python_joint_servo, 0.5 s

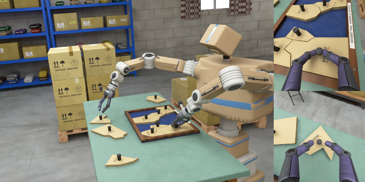R joints 116 59 -124 66 -46 10 -166, 574 -550 898, 57 -1 -82, -1 -100 0, 31, tips 0 -24 146, 0 24 146. L joints 112 2 -125 106 -9 3 -172, 319 -107 858, -6 -68 -73, -99 12 -3, 12, tips 0 15 145, 0 -14 146. Torso joints 405. Base. Camera 1292 1038 1508, -51 -81 -28, -83 55 -7
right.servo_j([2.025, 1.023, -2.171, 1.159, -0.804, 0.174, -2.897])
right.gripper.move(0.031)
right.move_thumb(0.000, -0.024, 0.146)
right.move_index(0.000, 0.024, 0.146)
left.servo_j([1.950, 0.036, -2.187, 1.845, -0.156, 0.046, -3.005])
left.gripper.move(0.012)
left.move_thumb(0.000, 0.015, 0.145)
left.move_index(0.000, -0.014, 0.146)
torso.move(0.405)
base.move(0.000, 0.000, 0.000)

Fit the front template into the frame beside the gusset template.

right.servo_j([1.916, 1.001, -2.165, 1.112, -0.710, 0.174, -2.890])
right.gripper.move(0.025)
right.move_thumb(0.000, -0.019, 0.146)
right.move_index(0.000, 0.019, 0.146)
left.servo_j([1.955, 0.038, -2.185, 1.846, -0.158, 0.050, -3.002])
left.gripper.move(0.031)
left.move_thumb(0.000, 0.026, 0.146)
left.move_index(0.000, -0.024, 0.147)
